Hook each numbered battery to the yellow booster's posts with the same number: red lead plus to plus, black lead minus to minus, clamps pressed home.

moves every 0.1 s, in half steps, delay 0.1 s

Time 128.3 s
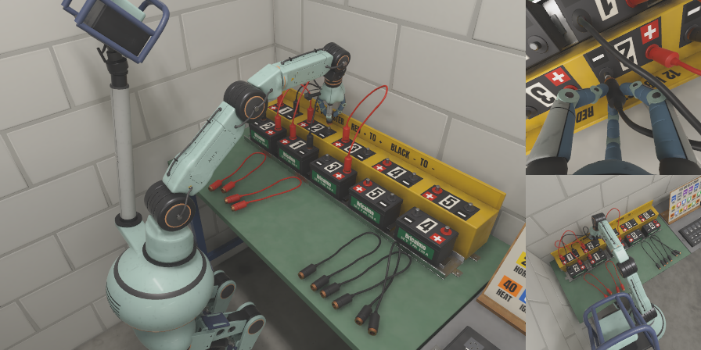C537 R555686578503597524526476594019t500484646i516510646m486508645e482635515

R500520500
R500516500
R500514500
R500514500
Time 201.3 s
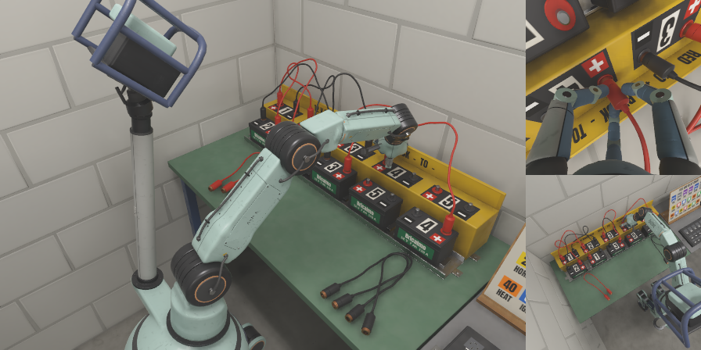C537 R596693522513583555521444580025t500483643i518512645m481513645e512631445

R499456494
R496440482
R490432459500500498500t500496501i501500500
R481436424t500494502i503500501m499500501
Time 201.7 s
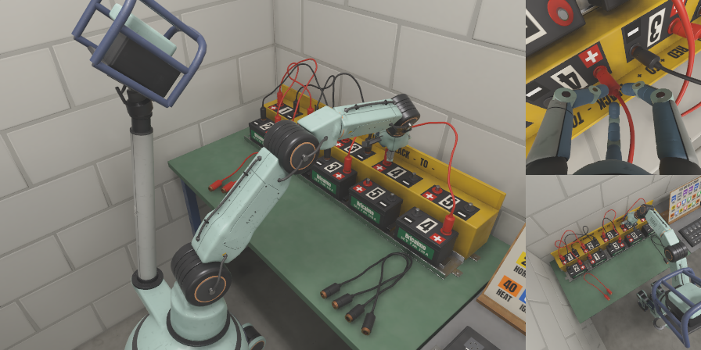C537 R595683519514583555521444580025t500483643i518512645m480513645e509627442

R476448395498500500500t500493502
R475466383494500501500t500495502i503501501m498500501
R467484386490502503500
R439498404481502506500m499500501
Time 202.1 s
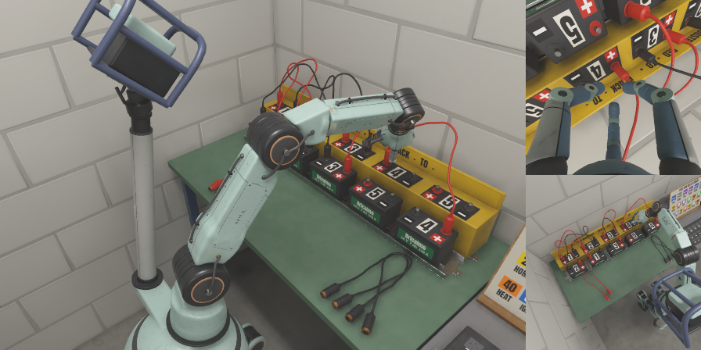C537 R590673496514584553521446581033t500476646i521513646m479513646e498615431

R408506429475504508500t500495501i505502501m495502501
R389516459467508509500
R377524482463510512500i504502500
R377528502460512514500t500498500
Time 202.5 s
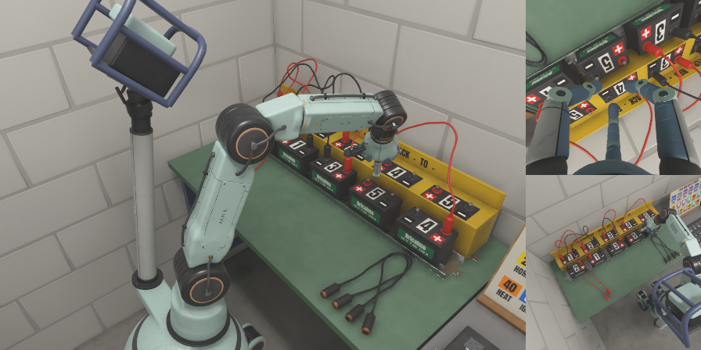C537 R566676482511594532529467590042t500471647i525514647m475515647e480606426

R378532518460514516500
R382536535462514516500
R389536548464512515500
R392538560468512515500
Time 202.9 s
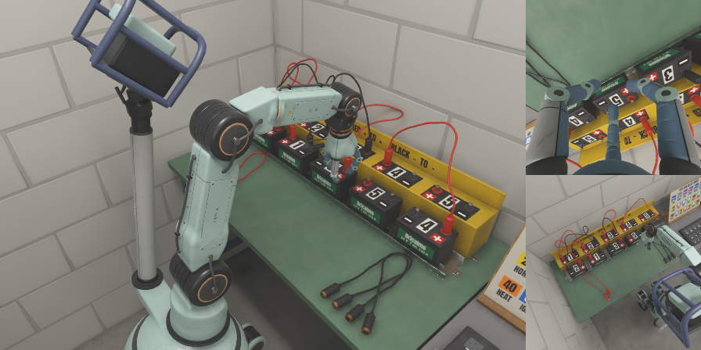C537 R543682487503600507540492591044t500470647i526515647m474515647e476605427

R395536566472512515500
R399538571475510514500
R398538577477510514500
R402538579479512514500
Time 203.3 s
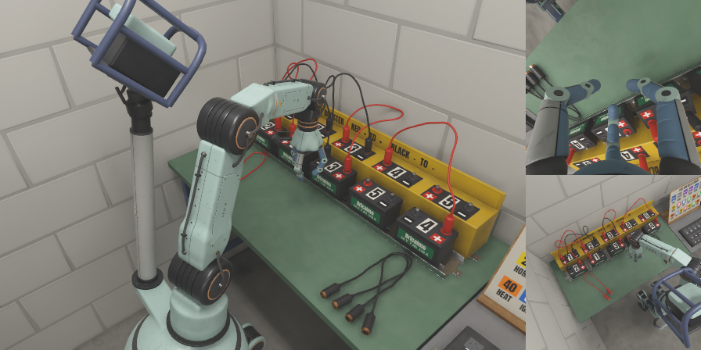C537 R520690501494599487547515587044t500470647i526515647m474515647e479610439

R404540579481512512500
R406542577483510512500
R406542577483510514500
R404544577483510514500
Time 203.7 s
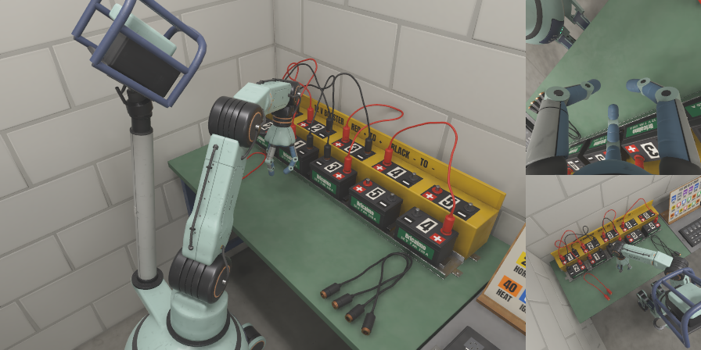C537 R499698517483595473552532579044t500470647i526515647m474515647e480619458

R406548575483510514500
R409550572483510514500
R411552568485510515500
R418554562485510515500
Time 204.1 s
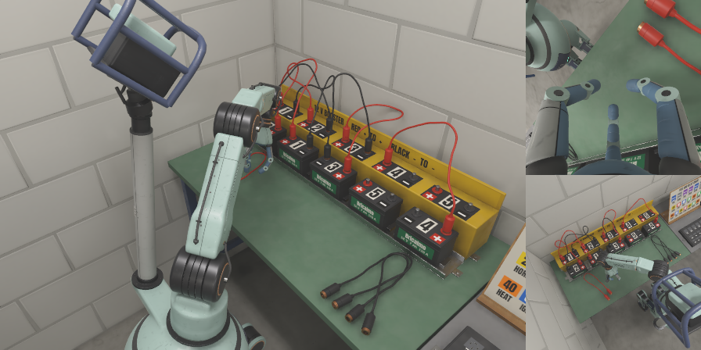C537 R478708533472588462554548569044t500470647i526515647m474515647e477634477

R429552553487510513500
R448542539491506511500
R470526523495504508500
R487512511
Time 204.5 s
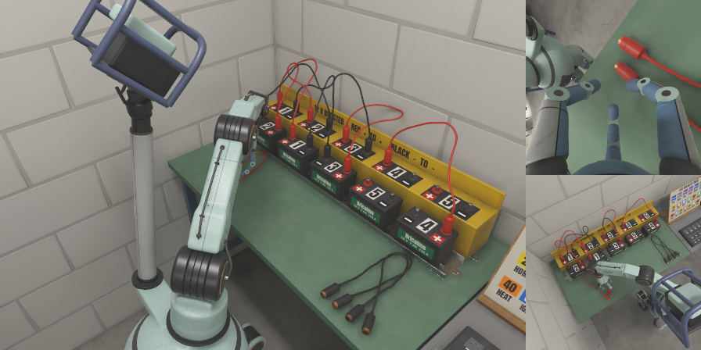C537 R464718543462581456553558562044t500470647i526515647m474515647e474648488

hold
hold
hold
R500500500
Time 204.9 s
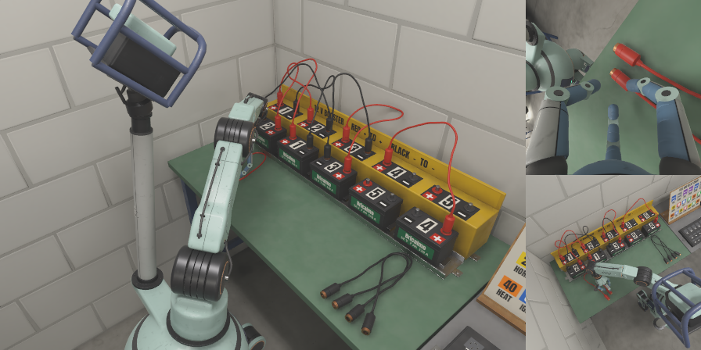C537 R463719544461581456553559561044t500470647i526515647m474515647e474649488

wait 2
R496512500496500504500
R492524499493500505500
R490536499493500505500
R488542495493500505500
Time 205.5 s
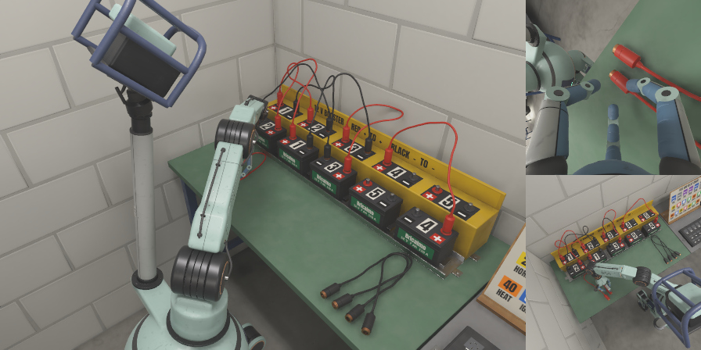C537 R462722544459579453552562559044t500470647i526515647m474515647e474652490

R490542495
R492534495
R496528496
R498522496t500506500i495497500m506497500
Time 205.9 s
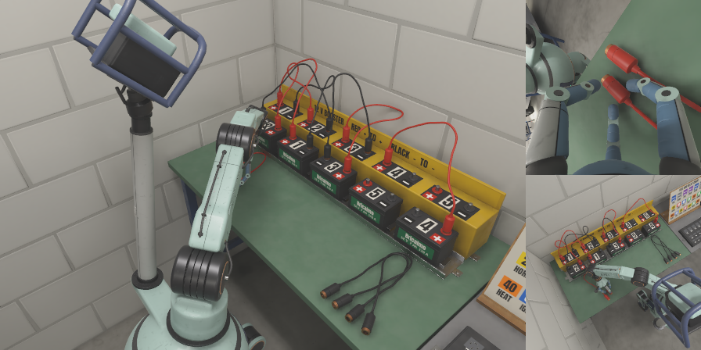C537 R460731543458576451550564558044t500470647i526515647m474515647e474655492

R498514498t500512500i490494500m511494500
R498506500t500512500i490494500m511494500
R500504500t500512500i489495500m511495500
R500506500t500505498i496498498m506497497
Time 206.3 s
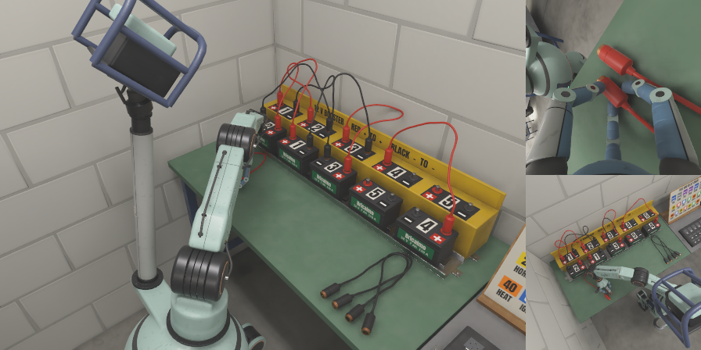C537 R460733542458577452550564558027t500478648i518510647m481510648e475656492

Rt500507496i494497496m508496495
Rt500508495i492497495m509495494
Rt500509495i492497495m510495494
R500506502t500510496i491496496
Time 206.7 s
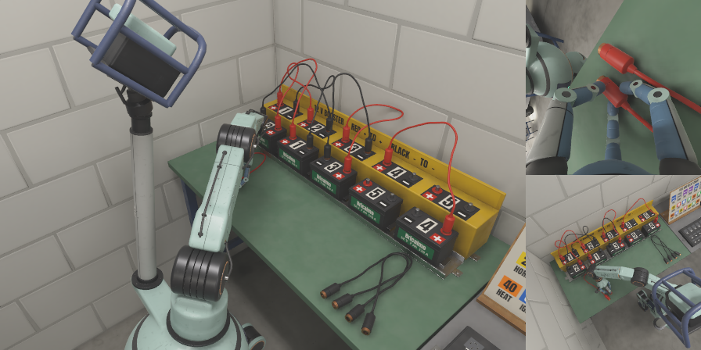C537 R460733542458576451550565557026t500478647i518509646m482509647e475656492

Rt500511495i490496495m511494494
Rt500512495i489496495m512494494
Rt500513495i488495495m513494494
Rt500514495i487494494m514493493
R500502502t500515494i486494493m515492492
R504484504504500496500i485493492m516492491
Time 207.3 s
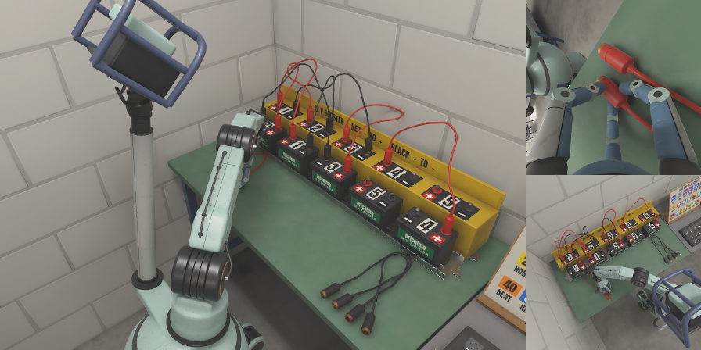C537 R460733542457576451550565557025t500478647i517508645m482509646e475656492

R508464503511500491500t500516493i484493492m517491491
R516448483522502482500i483492490m519490489
R526442458531504473500i481491489m520489488
R543448428533506469500i480491489m521489488
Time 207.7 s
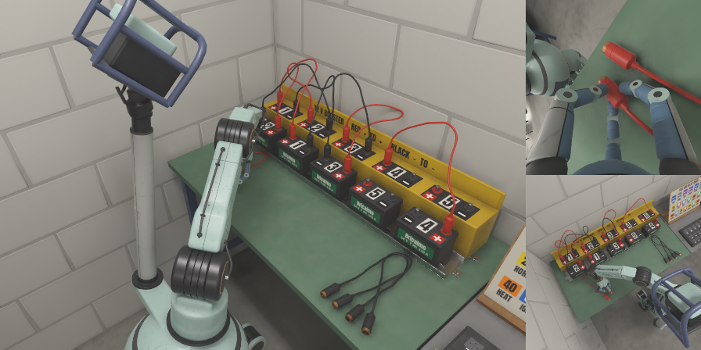C537 R463725541465585461556553564021t500483645i517508645m483509646e474638481

R561460405531508469500t500513494i479491488m522488487
R570472394529508473500t500514493i478491487m523488486
R572480394527508474500i477491487m524487485
R572486396522508476500t500515492i476490485m525487484
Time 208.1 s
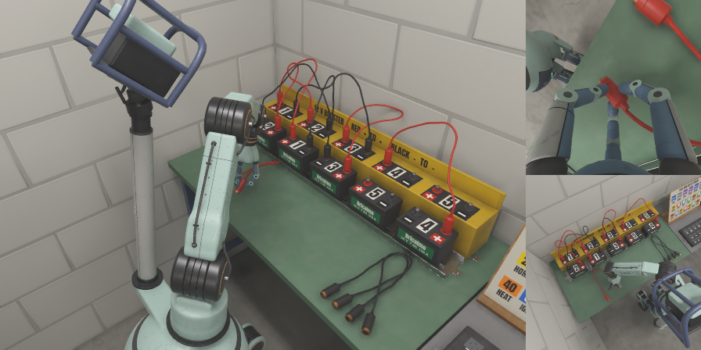C537 R477718521483597485569523569021t500483645i517508645m483509646e475614451

R574490399518508478500i475490485m526487483
R576492399516506479500t500516492i474490484m527486483
R578492399516506479500
R580490399516506477500
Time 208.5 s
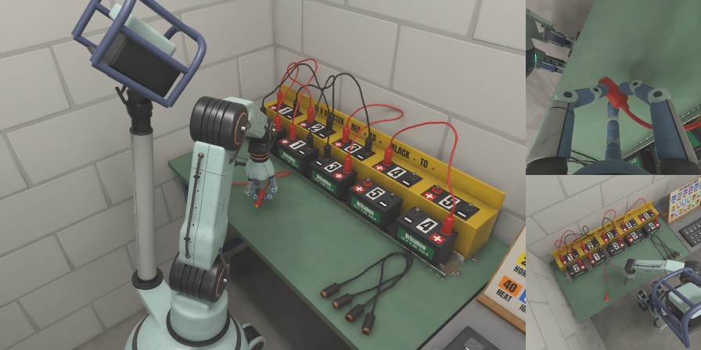C537 R493716499499600500574500567020t500484645i517508645m483509646e471604426

R581488405518508476500
R592484424523508470500
R606478446526508464500
R615474477526506464500t500515492i473491483m528487482
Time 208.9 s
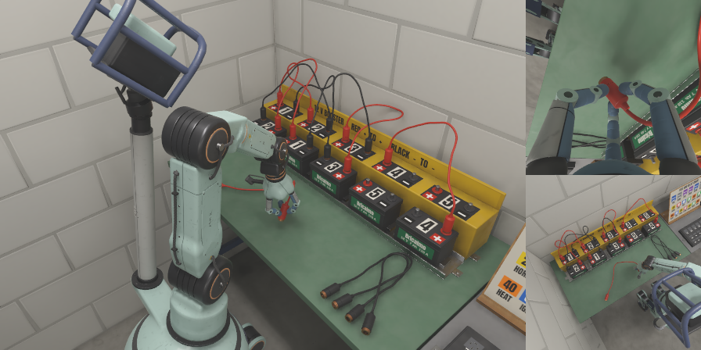C537 R513712481519597517575474561020t500484645i517508645m483509646e461601410

R618472505523504468500
R620466524519504474500
R617458533514502477500
R610454547511502485500
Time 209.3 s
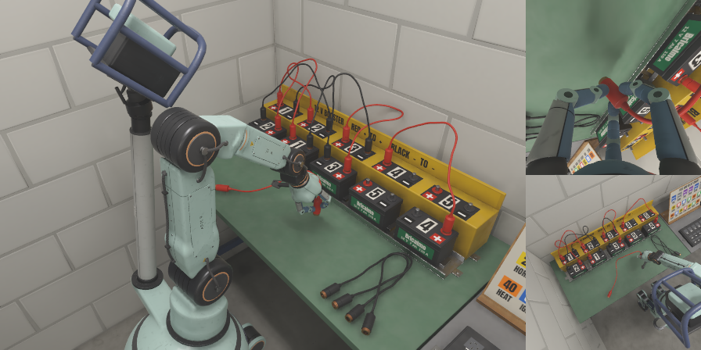C537 R539705482540586531569450553020t500484645i517508645m483510645e462601414

R609454559507502491500t500514493i472492483
R604460566503500494500
R596468571
R582482566
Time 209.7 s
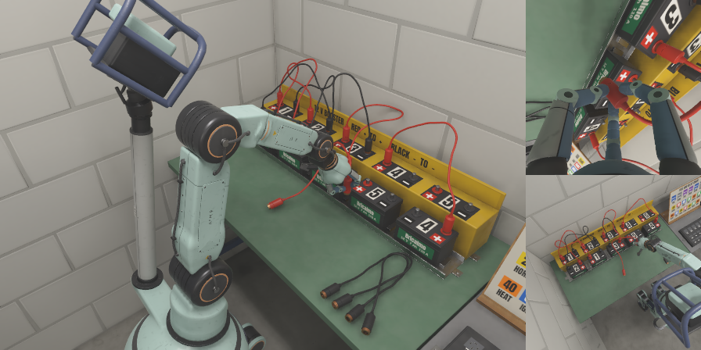C537 R562695495545583534565444550020t500484645i517508645m483510646e475605426

R571498557
R556506544
R541508530
R521504516i471492483m528487482
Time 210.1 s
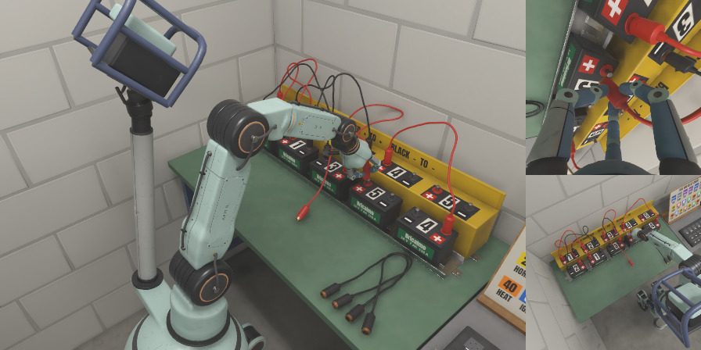C537 R577695507545583534565444550020t500484645i517508645m483510646e486610434

hold
hold
Rt500513494i471492482
hold
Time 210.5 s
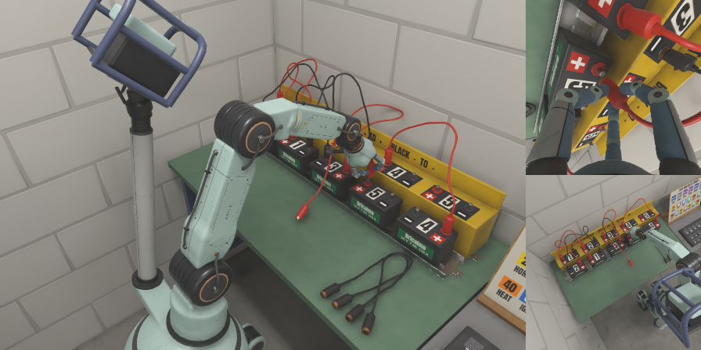C537 R578695507545582535565443550020t500484644i517509645m483510646e486611435

hold
R500502500506500501500
R500504502510500503500
R500508502510500503500
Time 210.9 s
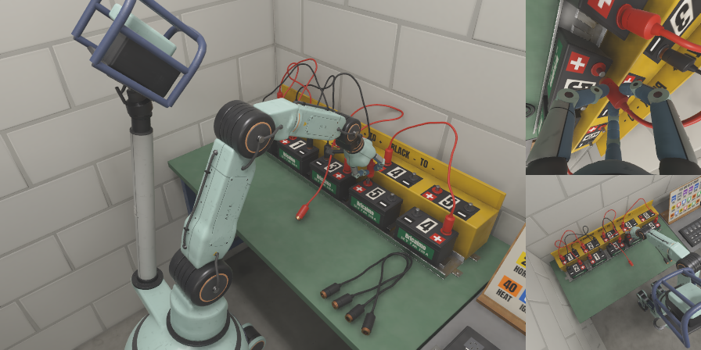C537 R578695508545581538566442548020t500484645i516509645m483510646e486611434

R498514502508500503500t500512494i470492482m528488482
R498516502506500503500
R500516500
R500514500i470493482
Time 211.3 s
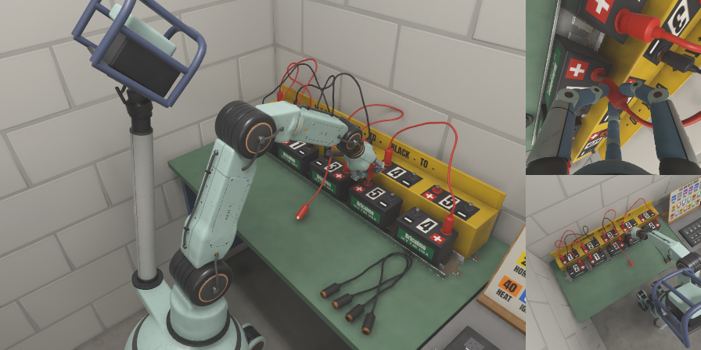C537 R577698508543580541567441546020t500484645i516509645m483510646e487611435

R500512500t500511495m529488482
hold
hold
Ri471493482
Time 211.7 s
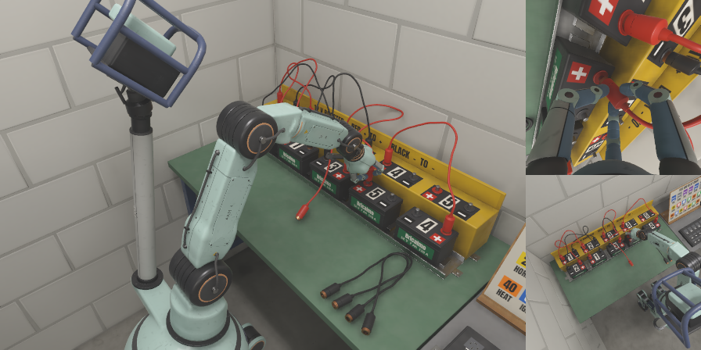C537 R577700508543580541566441545020t500484645i516510645m483510646e488611435

hold
R502506500
R502512500
R500518500
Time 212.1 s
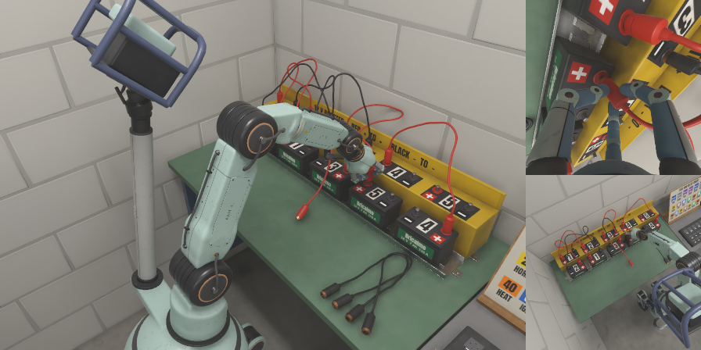C537 R577700508544580541566441545020t500485645i516510645m483510646e488611435

R500524500t500509496i472492483m530488481
R502528502
R502530502m530488481
R502534502t500514492i477484485m526482483
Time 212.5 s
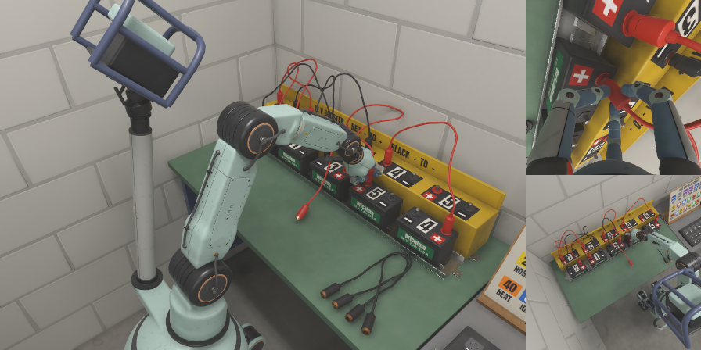C537 R577702508544579542566440545021t500487644i517512645m484513646e488612435

R502532502
R504530502
hold
hold
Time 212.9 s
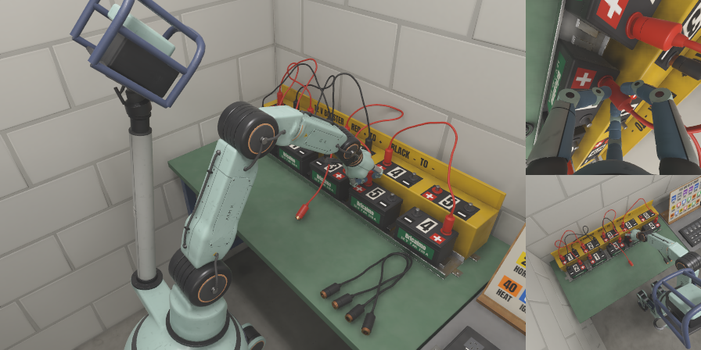C537 R577703508544579542566440545019t500488643i518510645m485513645e489612436

hold
hold
hold
R504520502t500511494i476487486m523483485
R504510502t500506497i488493494m512491494
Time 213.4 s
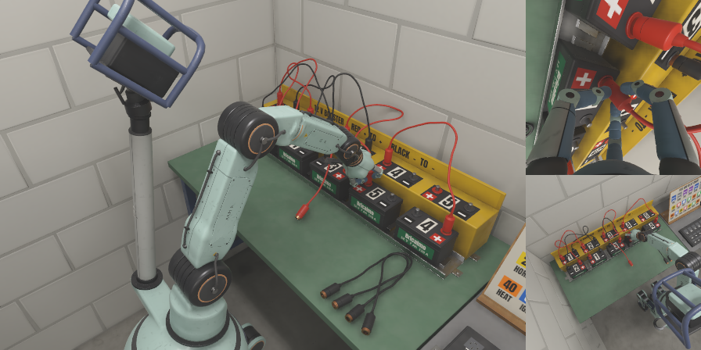C537 R577703508544580542566440545019t500488643i518510645m485513645e489612436

R502500500500500500500t500499500i500500501m500500501
R500496500t500498500i502501500m498501500
R500492500t500498500i502502500m498502500
R502476500
